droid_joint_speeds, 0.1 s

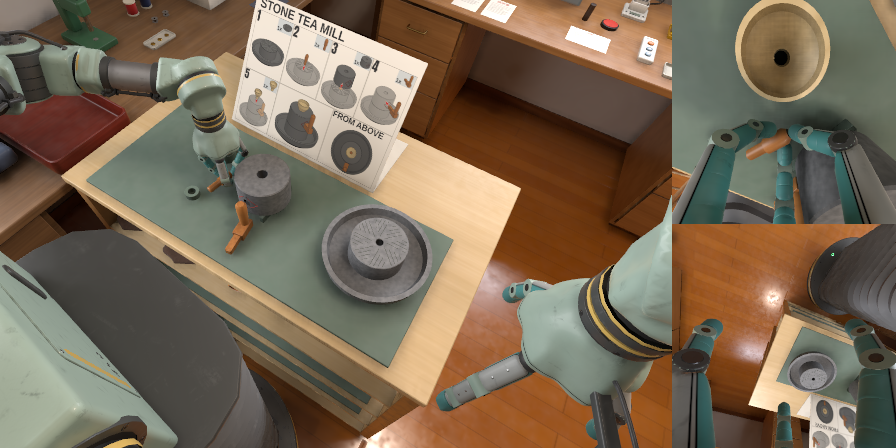R joints 113 70 -85 120 -123 140 91, 360 -354 1127, 0 0 -100, 0 100 0, 142, tips 0 -82 147, 71 41 147, -71 41 147. L joints 62 50 -76 102 -137 99 11, 476 263 821, 1 -7 -100, 99 -16 3, 17, tips 0 15 145, 17 -8 146, -15 -7 146. Torso joints 377. Base. Camera 156 -251 1525, 45 30 -84, 63 -77 7

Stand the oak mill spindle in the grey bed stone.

[0.00, 0.00, 0.00, 0.00, 0.00, 0.00, 0.00, 0.00, 0.000, 0.000, 0.000, 0.000, 0.000, 0.000, 0.000, 0.000, 0.000, 0.15, 0.08, 0.01, 0.14, 0.06, 0.17, -0.01, 0.98, 0.000, 0.000, 0.000, 0.000, 0.000, 0.000, 0.000, 0.000, 0.000, 0.000, 0.000, 0.000, 0.00]
